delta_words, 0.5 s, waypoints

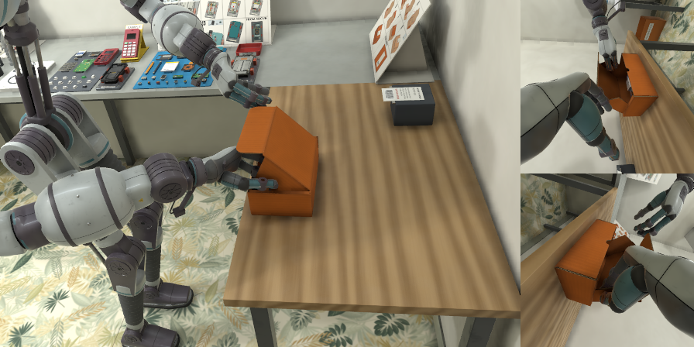R -48 676 831, 93 31 -18, 21 -4 98, 0, tips 22 38 152, 29 54 152, 6 57 151. L -65 625 1100, 83 55 -12, 0 21 98, 72, tips 13 12 151, 29 -78 154, 6 -82 154. Base. Camera 1531, -7 62 78, 99 11 0

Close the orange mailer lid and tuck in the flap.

R down 2 near 1 tipaway 0t504529490i498474484m500498500 L right 4 up 55 away 6 tipnear 15 ccw 6 tipleft 30 open 1t500500500i500500500m500500500 B500500500
